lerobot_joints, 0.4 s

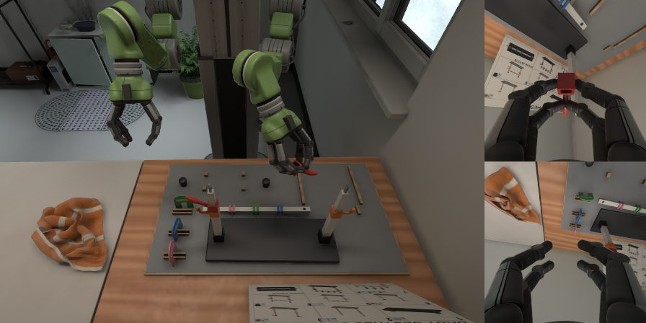R joints -1 -16 53 97 49 -135 -50, 529 -195 335, 47 -1 -88, -16 98 -10, 38, tips 18 -27 147, 18 27 147, -18 27 147, -18 -27 146. L joints -15 -9 51 76 5 -115 -6, 581 204 288, 45 44 -78, -66 75 5, 20, tips 19 19 146, 18 -17 146, -18 -7 143, -18 8 143. Torso joints 817. Base. Camera 999 80 786, -66 -2 -75, -2 100 -2
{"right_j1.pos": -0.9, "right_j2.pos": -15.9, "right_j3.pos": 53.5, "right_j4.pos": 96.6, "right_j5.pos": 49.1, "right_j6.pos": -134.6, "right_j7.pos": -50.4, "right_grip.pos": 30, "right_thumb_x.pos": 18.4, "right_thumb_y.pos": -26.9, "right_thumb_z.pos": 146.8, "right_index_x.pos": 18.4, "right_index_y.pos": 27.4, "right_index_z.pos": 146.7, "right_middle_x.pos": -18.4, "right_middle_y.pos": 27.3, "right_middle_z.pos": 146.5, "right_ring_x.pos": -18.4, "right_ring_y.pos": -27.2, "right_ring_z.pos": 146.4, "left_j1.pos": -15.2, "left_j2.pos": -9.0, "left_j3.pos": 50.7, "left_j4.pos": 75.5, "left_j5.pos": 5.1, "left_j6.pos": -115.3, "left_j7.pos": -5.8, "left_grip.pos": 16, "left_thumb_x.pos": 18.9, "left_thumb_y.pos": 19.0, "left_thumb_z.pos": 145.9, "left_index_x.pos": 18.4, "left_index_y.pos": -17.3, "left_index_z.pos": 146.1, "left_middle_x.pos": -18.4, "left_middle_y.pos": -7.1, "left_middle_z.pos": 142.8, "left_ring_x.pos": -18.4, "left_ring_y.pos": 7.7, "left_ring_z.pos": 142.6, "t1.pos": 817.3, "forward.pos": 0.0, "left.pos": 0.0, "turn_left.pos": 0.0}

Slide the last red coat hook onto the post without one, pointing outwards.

{"right_j1.pos": -0.9, "right_j2.pos": -15.9, "right_j3.pos": 53.5, "right_j4.pos": 96.6, "right_j5.pos": 49.2, "right_j6.pos": -134.7, "right_j7.pos": -50.3, "right_grip.pos": 30, "right_thumb_x.pos": 18.3, "right_thumb_y.pos": -27.0, "right_thumb_z.pos": 146.8, "right_index_x.pos": 18.4, "right_index_y.pos": 27.5, "right_index_z.pos": 146.6, "right_middle_x.pos": -18.4, "right_middle_y.pos": 27.4, "right_middle_z.pos": 146.4, "right_ring_x.pos": -18.4, "right_ring_y.pos": -27.3, "right_ring_z.pos": 146.4, "left_j1.pos": -12.1, "left_j2.pos": 4.2, "left_j3.pos": 49.9, "left_j4.pos": 61.8, "left_j5.pos": 4.5, "left_j6.pos": -124.6, "left_j7.pos": 11.5, "left_grip.pos": 5, "left_thumb_x.pos": 18.9, "left_thumb_y.pos": 12.2, "left_thumb_z.pos": 143.7, "left_index_x.pos": 18.4, "left_index_y.pos": -7.2, "left_index_z.pos": 141.9, "left_middle_x.pos": -18.4, "left_middle_y.pos": -6.5, "left_middle_z.pos": 141.9, "left_ring_x.pos": -18.4, "left_ring_y.pos": 6.4, "left_ring_z.pos": 141.9, "t1.pos": 817.3, "forward.pos": 0.1, "left.pos": 0.0, "turn_left.pos": 0.0}
